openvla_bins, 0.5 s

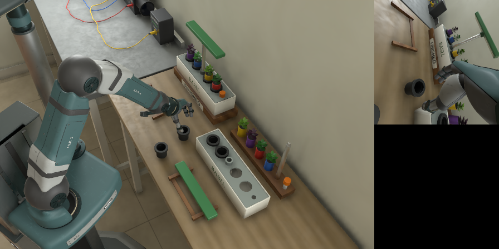R -9 -10 1387, 31 70 65, 32 -72 62, 67, tips 15 6 125, 22 88 126, 4 88 125. Base. Camera 1154, 0 -65 -76

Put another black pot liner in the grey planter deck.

123 126 132 128 126 126 180 128 128 128 128 128 128 128 128 128 128 128 128
